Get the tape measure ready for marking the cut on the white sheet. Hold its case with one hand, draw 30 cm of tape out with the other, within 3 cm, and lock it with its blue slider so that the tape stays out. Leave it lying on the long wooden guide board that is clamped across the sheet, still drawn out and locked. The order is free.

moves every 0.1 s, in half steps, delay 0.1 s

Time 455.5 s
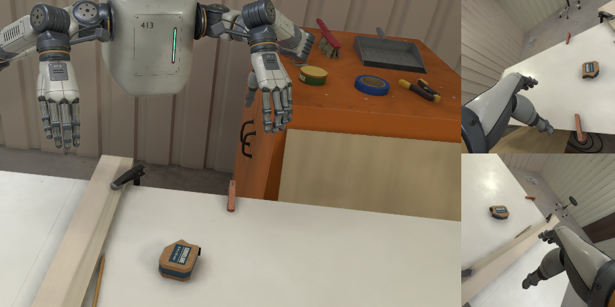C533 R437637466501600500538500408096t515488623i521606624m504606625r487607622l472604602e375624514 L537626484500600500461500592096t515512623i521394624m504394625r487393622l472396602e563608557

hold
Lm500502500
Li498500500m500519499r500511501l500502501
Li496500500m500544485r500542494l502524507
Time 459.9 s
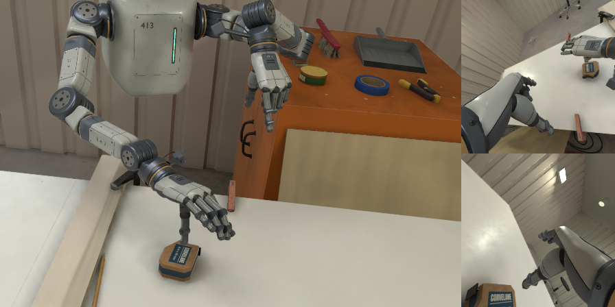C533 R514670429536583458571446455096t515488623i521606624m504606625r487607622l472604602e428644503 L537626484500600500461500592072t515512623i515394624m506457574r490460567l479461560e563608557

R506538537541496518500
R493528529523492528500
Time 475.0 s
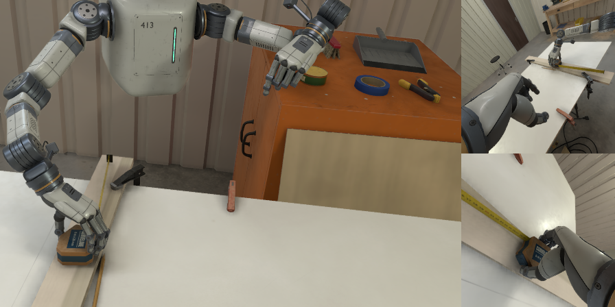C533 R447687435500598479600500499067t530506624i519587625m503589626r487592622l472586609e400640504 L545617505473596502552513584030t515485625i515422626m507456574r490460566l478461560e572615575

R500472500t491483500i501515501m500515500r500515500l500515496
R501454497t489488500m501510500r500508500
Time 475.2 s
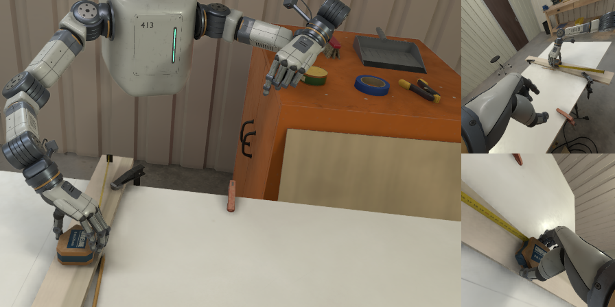C533 R447684435500598479600500499085t526496625i520596626m503597626r487600622l472594607e400639504 L545617505473596502552513584030t515485625i515422626m507456574r490460566l478461560e572615575

R500438500t491496500
R501426504t495501500l500503498e483468492
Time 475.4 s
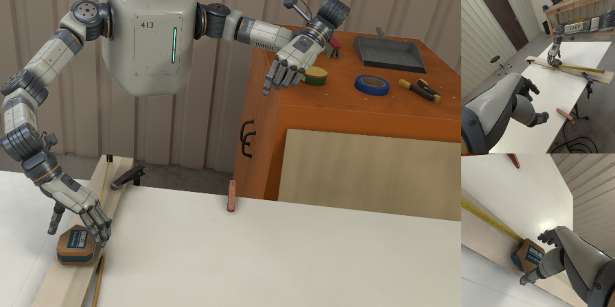C533 R447676435500598479600500499094t518492624i520601626m504601626r487602622l472599605e399637503 L545617505473596502552513584030t515485625i515422626m507456574r490460566l478461560e572615575

R498418508t497501500l500502499
R498428518
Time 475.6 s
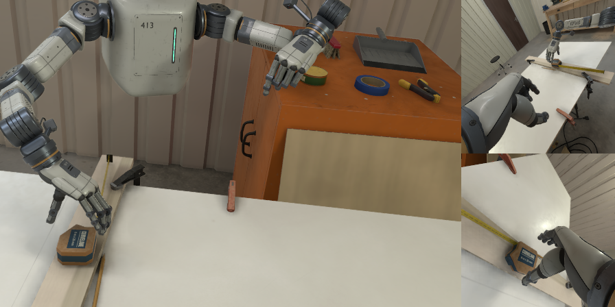C533 R447669436500598479600500499093t516493625i520601626m504601626r487602622l472600604e397633502 L545617505473596502552513584030t515485625i515422626m507456574r490460566l478461560e571615575

R496440527
R493460529t499500500
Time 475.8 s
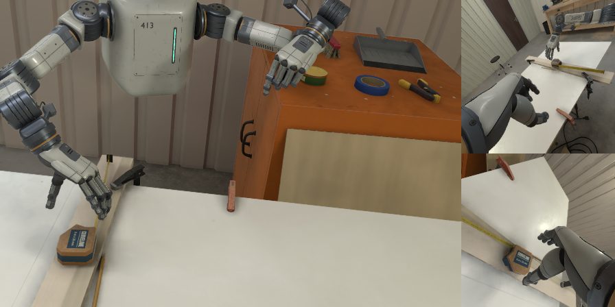C533 R447662439500598479600500499093t516492624i520601626m504601626r487602622l472601604e394631503 L545617505473596502552513584030t515485625i515422626m507456574r490460566l478461560e571615575

R493474526
R498488516
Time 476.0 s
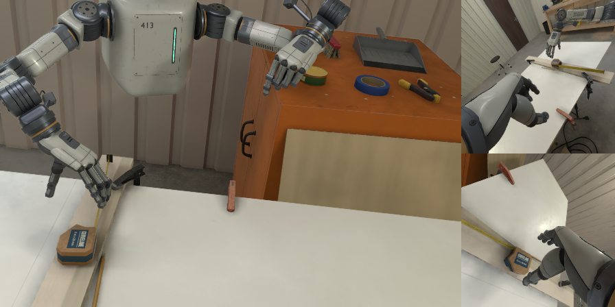C533 R446659442499598479600500499093t515492624i520601626m504601626r487602622l472601604e391631504 L545617505473596502552513584030t515485625i515422626m507456574r490460566l478461560e571615575

hold
hold
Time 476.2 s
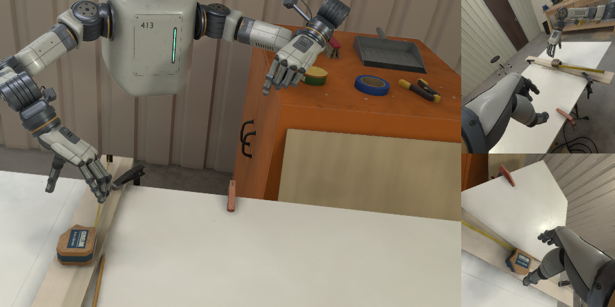C533 R446659443500598479600500499093t515492624i520601626m504601626r487602622l472601604e391631504 L545617505473596502552513584030t515485625i515422626m507456574r490460566l478461560e571615575

hold
hold
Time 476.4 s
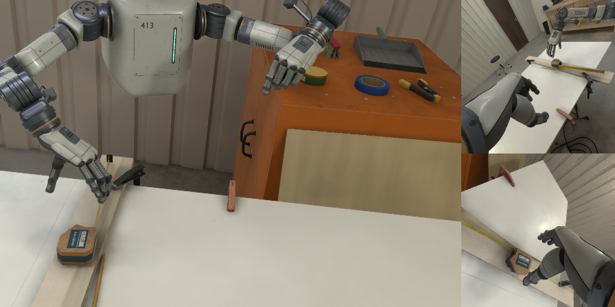C533 R446659443500598479600500499093t515493624i520601626m504601626r487602622l472601604e391631504 L545617505473596502552513584030t515485625i515422626m507456574r490460566l478461560e571615575

R500500500
hold
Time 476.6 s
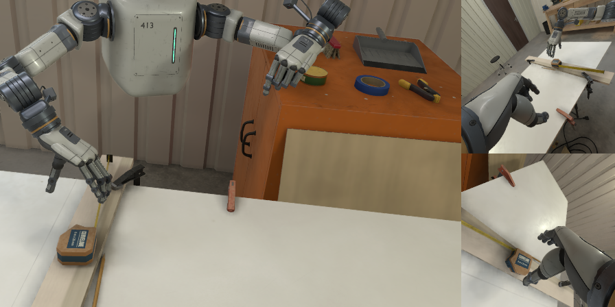C533 R446659443500598479600500499093t515493624i520601626m504601626r487602622l472601604e391631504 L545617505473596502552513584030t515485625i515422626m507456574r490460566l478461560e571615575

hold
hold
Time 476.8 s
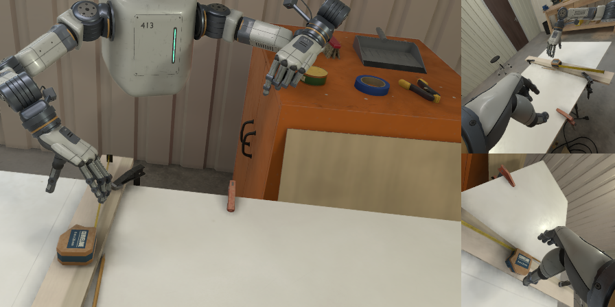C533 R446659443500598479600500499093t515493624i520601626m504601626r487602622l472601604e391631504 L545617505473596502552513584030t515485625i515422626m507456574r490460566l478461560e571615575

done
